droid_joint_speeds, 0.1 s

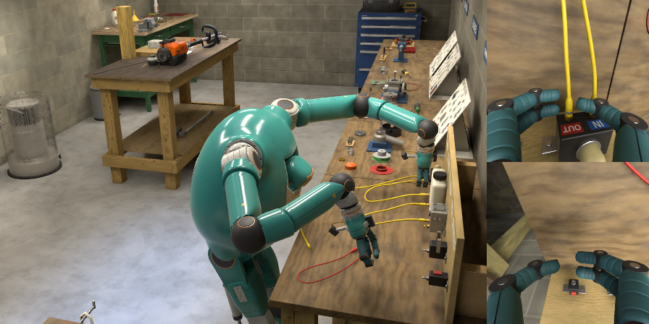R joints 37 78 -17 129 64 -91 -39, 438 -346 104, 41 -10 -90, 2 99 -10, 21, tips 0 -20 129, 12 18 130, -12 18 130. L joints 88 58 -74 78 82 -93 -50, 558 313 70, 0 24 -97, -2 97 24, 21, tips 0 20 129, 12 -18 130, -12 -19 131. Torso joints 471. Base. Camera 520 -1679 954, -30 88 -38, 95 31 -3

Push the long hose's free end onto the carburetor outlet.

[0.00, 0.00, 0.00, 0.00, 0.00, 0.00, 0.00, 0.83, 0.000, 0.000, 0.000, 0.000, 0.000, 0.000, 0.000, 0.000, 0.000, 0.00, -0.01, 0.00, -0.03, 0.00, 0.00, -0.02, 0.83, 0.000, 0.000, 0.000, 0.000, 0.000, 0.000, 0.000, 0.000, 0.000, 0.000, 0.000, 0.000, 0.00]
